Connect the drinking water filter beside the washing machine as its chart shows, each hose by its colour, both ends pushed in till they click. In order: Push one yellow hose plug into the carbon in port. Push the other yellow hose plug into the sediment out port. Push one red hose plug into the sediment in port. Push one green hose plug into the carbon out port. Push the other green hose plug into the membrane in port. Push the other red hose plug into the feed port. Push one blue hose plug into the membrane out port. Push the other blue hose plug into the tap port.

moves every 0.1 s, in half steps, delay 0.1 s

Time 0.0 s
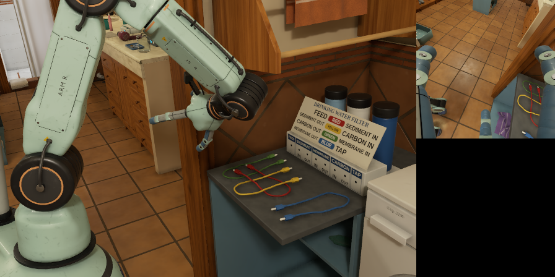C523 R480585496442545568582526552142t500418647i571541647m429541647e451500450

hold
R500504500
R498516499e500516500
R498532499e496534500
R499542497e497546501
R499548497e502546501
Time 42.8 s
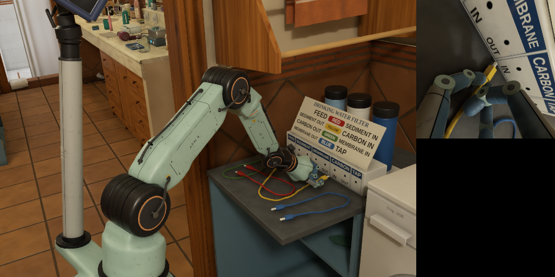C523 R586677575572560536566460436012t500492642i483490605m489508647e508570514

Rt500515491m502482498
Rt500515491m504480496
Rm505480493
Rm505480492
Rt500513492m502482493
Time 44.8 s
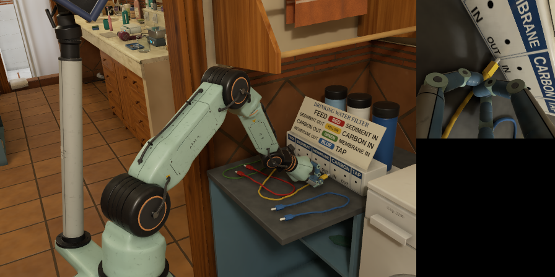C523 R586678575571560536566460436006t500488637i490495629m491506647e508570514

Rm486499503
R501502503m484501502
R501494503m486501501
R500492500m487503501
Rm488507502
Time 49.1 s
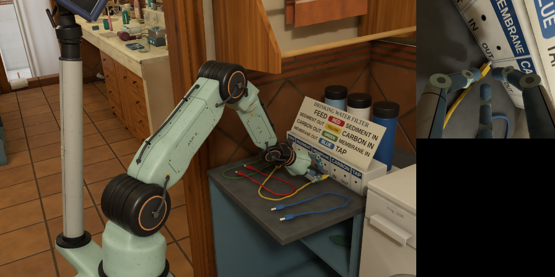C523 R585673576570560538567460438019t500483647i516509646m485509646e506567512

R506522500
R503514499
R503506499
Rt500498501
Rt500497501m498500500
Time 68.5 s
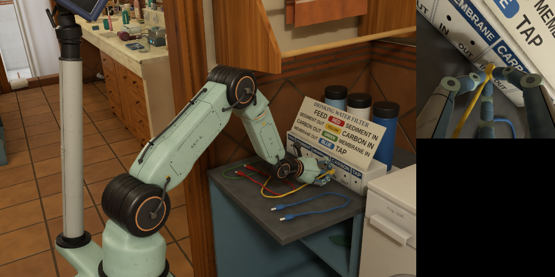C523 R590670570575543551563479425011t500492647i517510646m491508649e511569509

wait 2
R501500503
R502498505
R504498506
R506498507
R506500507
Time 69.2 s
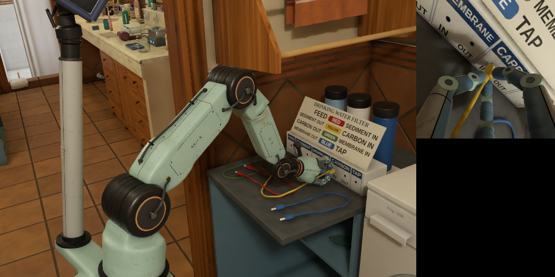C523 R591670571575543551563479425011t500491646i517510646m491508648e511569509

R509500506t500501501m504494497
R510500506t500502501m506491495
R510500506t500504501m509489493
R510500506t500508499m513488491
R512500507t500512496m515488490
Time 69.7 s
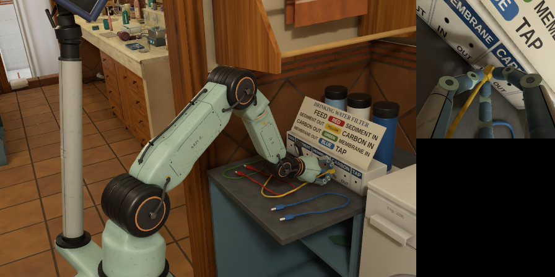C523 R591670571575543551563479425013t500488649i517510646m489505648e511569509

Rt500514492
hold
hold
Rt500505496m506498499
Rt500507495m509496498
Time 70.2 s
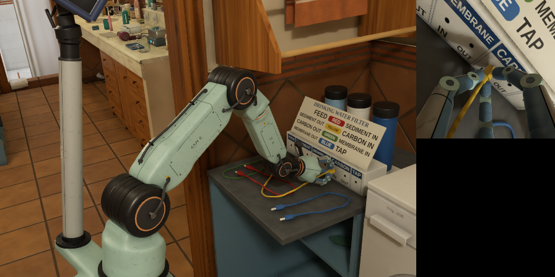C523 R591670572575543551563479425012t500489648i517510646m490505647e512569509

R514498508t500510493m512495497
R516498508t500513493m512496497
R518498509t500515492m513496496
R518498509t500518492m515496495
R520496510
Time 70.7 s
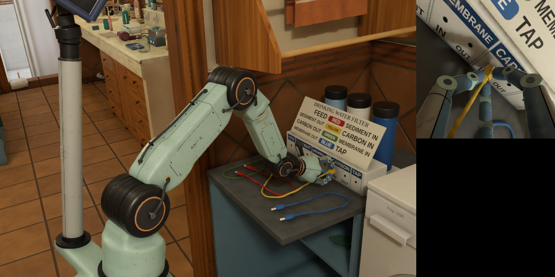C523 R592670571575543550563479425012t500490646i517510646m489506648e512570509

R516498508
R518498509t500500501m507494496
Rm510491493
Rm510491493
Rt500504497
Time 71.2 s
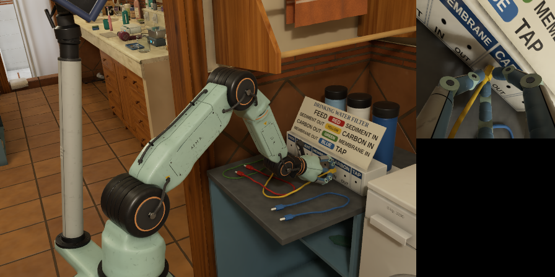C523 R593670572575543551563479425013t500489648i517510646m489506648e512570509

Rt500507496m510492494
R513500505t500509494
R507498503
R504498501
R500500500
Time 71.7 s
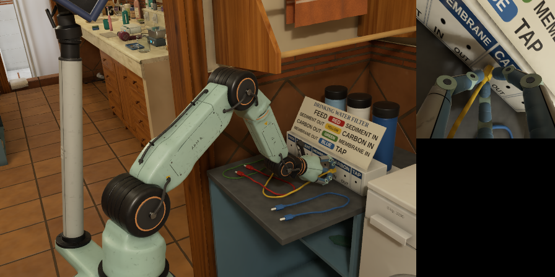C523 R593670572575543551563479425013t500489647i517510646m489505647e512570509

R499500497
hold
Rt500505500
Rt500508500m510492494
Rt500511499m509492493
Rt500494498m494503500
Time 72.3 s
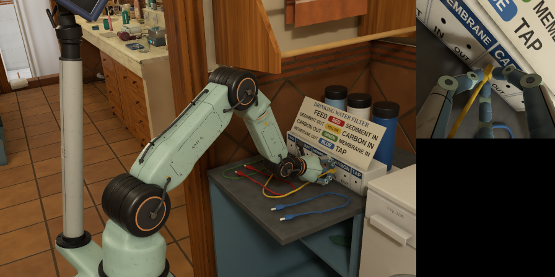C523 R593670572575542551563479425013t500489649i517510646m489505647e512570509

R502500501t500490497m491504499
Rm490503499
R500500500t500492498m496502500
Rt500499499m502500500
Rt500503500m504499500
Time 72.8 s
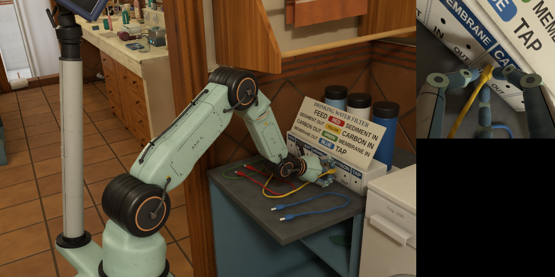C523 R593670572575542551563479425025t500479646i517510646m480509646e512570509

Rt500504501m504499500
hold
hold
hold
R484486502
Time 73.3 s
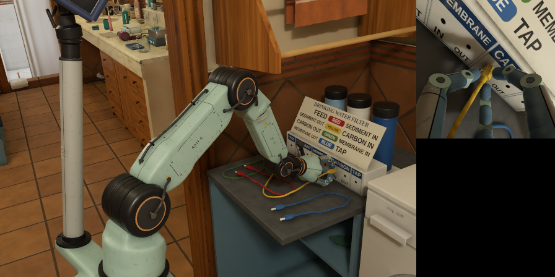C523 R593670572575542551563479425020t500482647i517510646m485508646e512570509

R465474506500498500500
R443474519494488498500
R425478533488476497500
R413486547484468498500
R410494555482462497500
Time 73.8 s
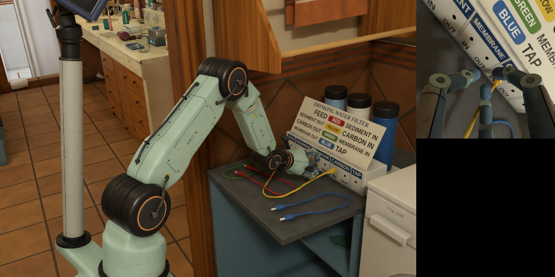C523 R578664577569544557571474435021t500482647i517510646m485509647e506563509

R410502559482458497500
R414508561481458495500
R424516556481460495500
R437520551484462496500
R459522540489472496500
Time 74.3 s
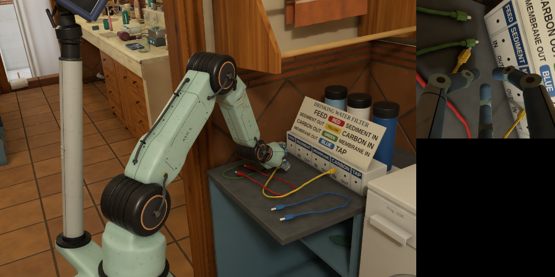C523 R555666593547553570587461470020t500482647i517510646m485508646e499559511

R478522528493482497500
R492514514496490499500
R499504504
hold
hold
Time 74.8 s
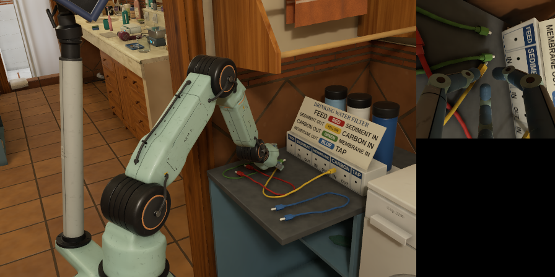C523 R550670598540556573589458483020t500482647i517510646m485508646e499562514

R501508503
R504516506
R507522509499500502500
R511524511
R510524508
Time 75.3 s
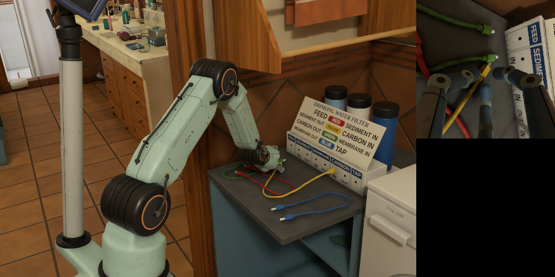C523 R551674600540556573589459483020t500482647i517510646m485508646e501565515

R505520504
R502512501
R502506501
hold
Rm500500501
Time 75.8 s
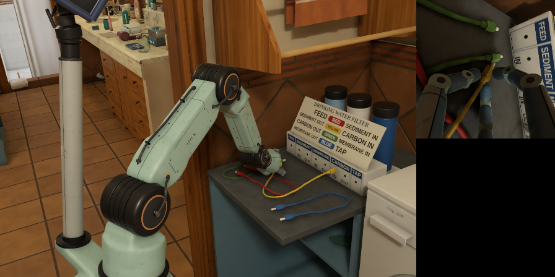C523 R552677601540556573589459483019t500483646i517510646m486508646e502569517

Rt500499501m499501501
R500504500500500500500t500498502
Rm497501501
Rt500502502m501498501
Rt500504502m504495500
Rt500505501m506493499
Rt500504499m507493498
Rt500502498
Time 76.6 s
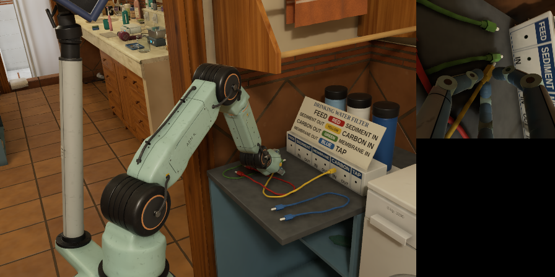C523 R552677601540556573590459483014t500488648i517510646m488507648e502569517

Rt500500496m505495496
Rt500498495m503496495
Rt500498495m499498497
Rm498500497
Rt500501500m496502499
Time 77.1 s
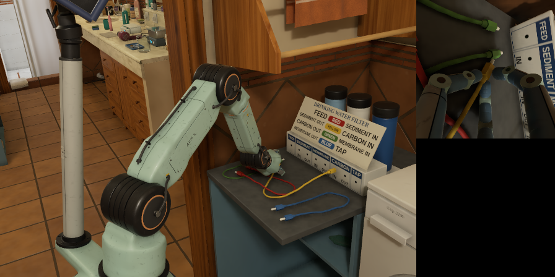C523 R553677601540556573590459483014t500485644i517510646m490505645e502569517

Rt500502505m495503502
hold
Rm503499502
Rt500506500m509496500
Rt500510499m509496500
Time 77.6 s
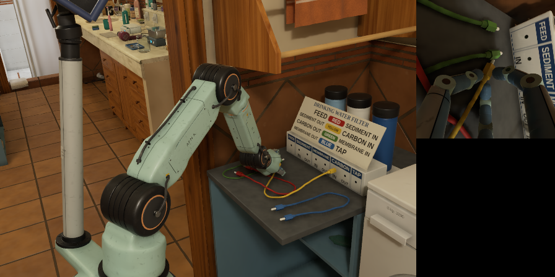C523 R552677601540556573589459483015t500487647i517510646m487507646e502569517

Rt500513497m509495499
Rt500514495m507493499
Rt500513493m508489497
Rt500511491m510484494
Rt500508492m511480490
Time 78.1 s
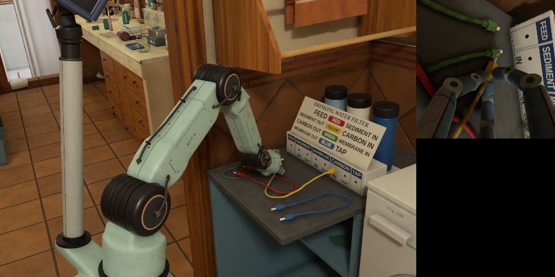C523 R553677601540556573590459483011t500493648i517510646m491510650e502569517

Rt500505492
Rt500508491
hold
hold
hold
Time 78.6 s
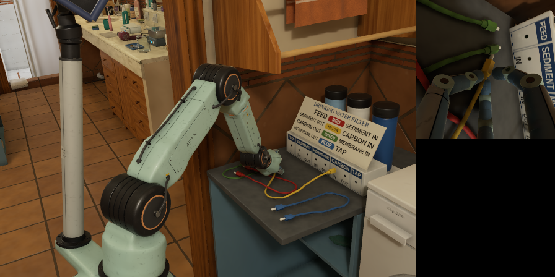C523 R553677601540556573589459483011t500488645i517510646m492504648e502569517

R500490500
R503478499503502499500
R504474500506508496500
R506478500506516496500
R508482501504522495500
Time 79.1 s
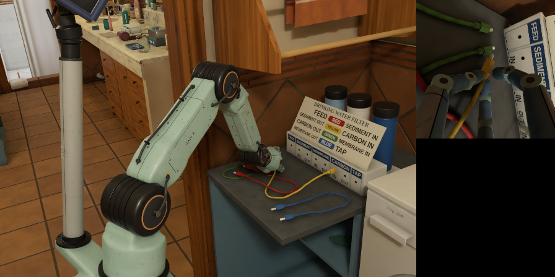C523 R553674601542554573588458480011t500488645i517510646m492503648e501567516

R510484502505528493500
R514486501503534493500
R516490502500538494500
R517494500500542496500
R519498501500544496500
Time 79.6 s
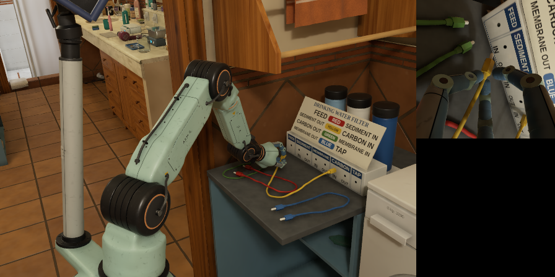C523 R557669601564549560577455455011t500488645i517510646m492503648e496567520

R523500502498546499500
R525502503499546504500
R526502506500542506500
R525504508502536507500
R522506509504528506500
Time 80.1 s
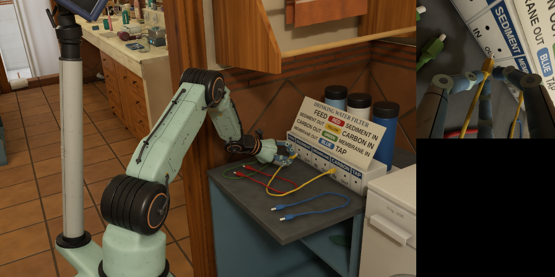C523 R565669600582550529553455428011t500488645i517510646m492504648e492574527

R518504509503516503500
R511500504502508501500
hold
R500500500
hold
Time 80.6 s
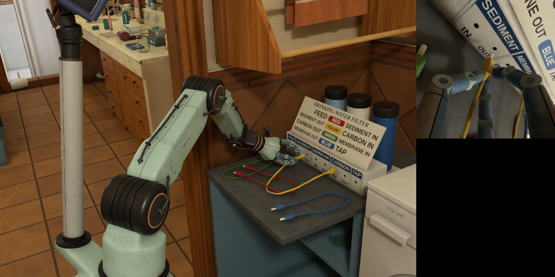C523 R569670601583552518543458420011t500488645i517510646m492503648e492580530

hold
R504500501
R509500504
R512500503
R512500503
R509500504
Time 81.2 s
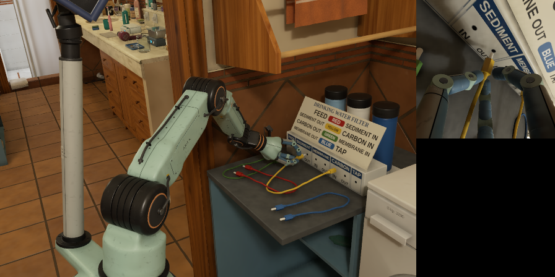C523 R571670602583552518543458420011t500488645i517510646m492503648e493581530

R509498506
R509498506499502502500
R506498507499504504500
R506498507
R506498507499502502500
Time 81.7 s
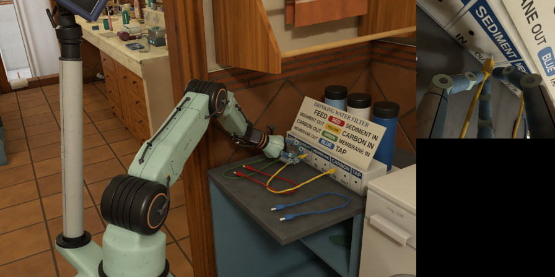C523 R573670603583554516543458420011t500488645i517510646m491503648e494583531

R510498506
R510498506
R513498505
R513500505
hold
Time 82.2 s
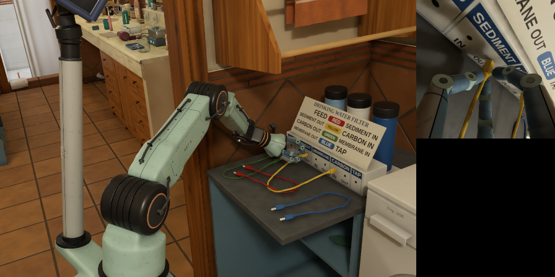C523 R574669604582555515542458420011t500488644i517510646m491504648e494584531

R507500503
hold
hold
R509500504
R513500505
R515500506
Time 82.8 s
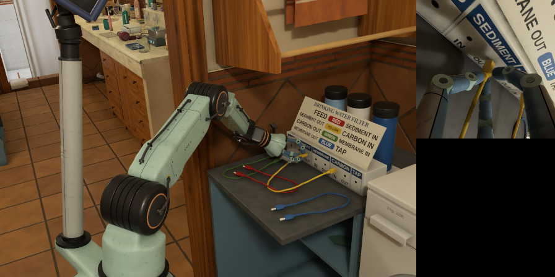C523 R574670605582555515542458420011t500489644i517510646m491504648e494585531

R517498507
R517496505m513488491
R516494502t500504498m512494493
R518496503t500504499m512496494
R520496504t500506497m512491492
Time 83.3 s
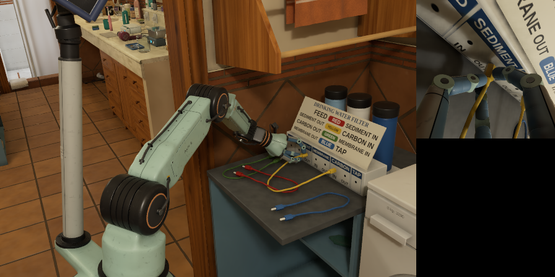C523 R576670606582555515543458420008t500494640i517510646m490497647e495586532

hold
hold
R513496499t500505498
R510496497
R506496496
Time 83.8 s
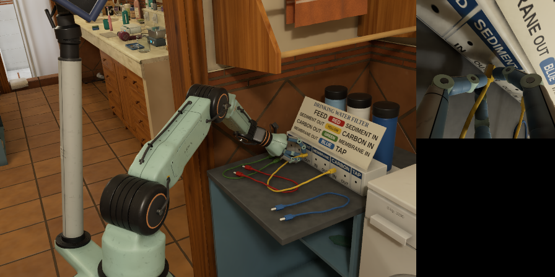C523 R576670606582555515543458420009t500494640i517510646m490496647e495586532

R505496493
R504496495
hold
hold
Rt500493500m496513500
Rt500490500
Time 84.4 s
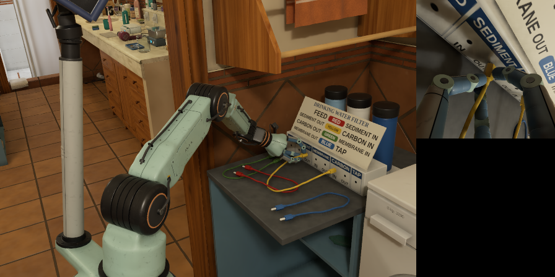C523 R575670606582555516543458420009t500493641i517510646m490495647e495586531

Rt500488500m498515500
Rt500492501m499518499
Rt500500501m495510499
Rt500503503m495500500
Rt500502504m497494501
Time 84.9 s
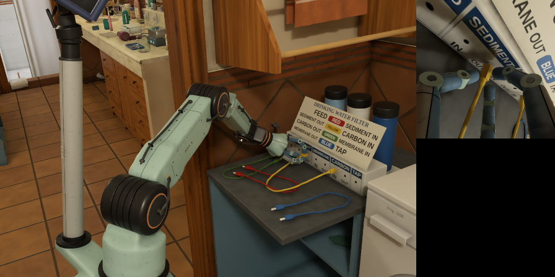C523 R576669605583554515542458420024t500481641i517510646m486516646e495586531

Rt500499504
hold
hold
hold
R499500497505492498500t500499501
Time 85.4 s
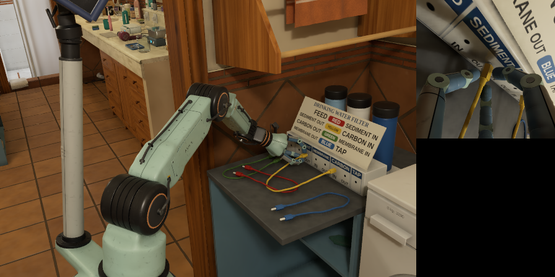C523 R576670605583554515542458420022t500482646i517510646m483510647e495586531

R495500496510484495500m500499500
R494498493510482495500
R495500496510482495500
R497502497510482495500
R498500495512482496500
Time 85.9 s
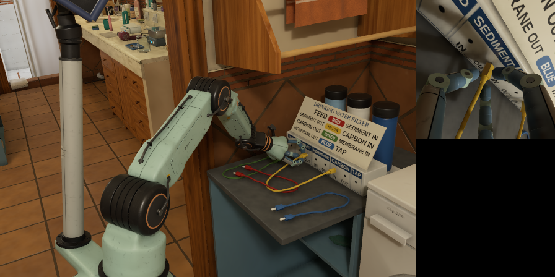C523 R575669605581549532552463423023t500481647i517510646m483509647e496580528

R498500495512480496500
R501502496510482495500
R501502498505490498500
hold
hold
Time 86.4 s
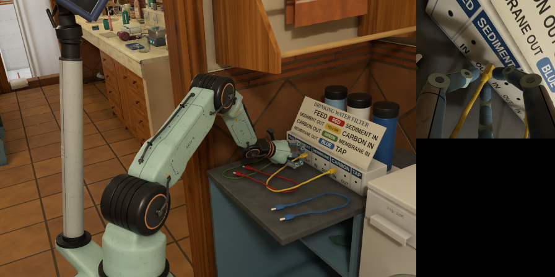C523 R574669604577544546561467428023t500481647i517510646m483509647e499577525

hold
Rt500511500m509495500
hold
Rm508495499
Rt500504499m508496498
Rt500507498m511494497
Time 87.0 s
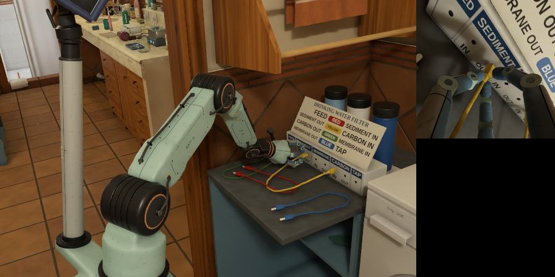C523 R574669604577544546561467428013t500489648i517510646m489507648e499577525

Rt500509497m512493496
Rt500511495m514492494
Rt500512493m516489490
Rt500513492m516488489
Rt500513491m515486489
hold
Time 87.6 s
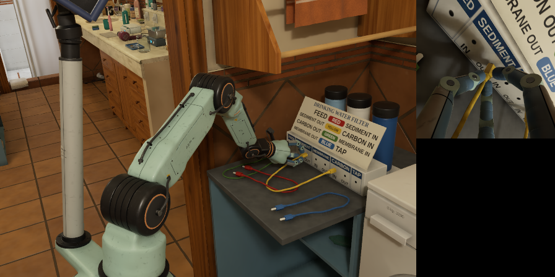C523 R574669604577544546561467428011t500491647i517510646m491507649e499577525

hold
R504498501
R507498503
R509498506
R510498506
R514498508
R517498507
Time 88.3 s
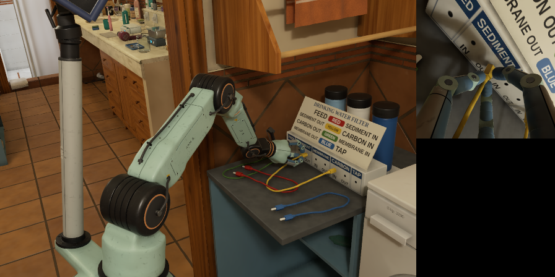C523 R574669605577544546561468428011t500491646i517510646m491507648e499577525

R519498507t500501501m504496498
R520498508t500502502m506493496
R522498509t500503502m509491495
R520498508t500507500m513490493
R519500507t500510497m515491492
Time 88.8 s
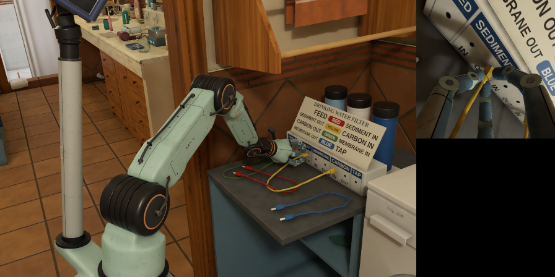C523 R576669605577544546562467428013t500489649i517510646m489505648e499578525

R519498507t500512494m516491491
hold
hold
Rt500502497m505497497
Rt500504496m508495496
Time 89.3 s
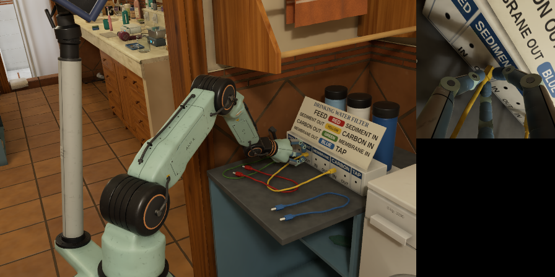C523 R576669606577545546562468429012t500490648i517510646m489506648e500578525

Rt500506494m512493494
R512498503t500509494m514493494
R506498500t500513494m514495495
R502498501t500517494
R500498500
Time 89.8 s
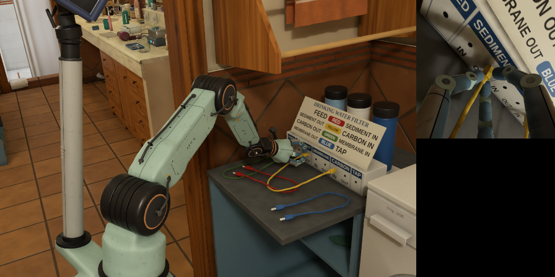C523 R576669605577544546562467428012t500489646i517510646m490506648e500578525

R501498498
hold
hold
Rt500489500m498501500
Rt500490498m496502500
Rt500490497m495503500
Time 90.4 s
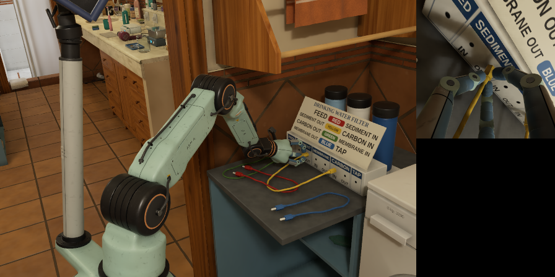C523 R576669605577544546561467428013t500490647i517510646m490508649e499578525

Rt500493499m496504500
Rt500498501m499501500
Rt500502502m500499499
hold
Rm500498498
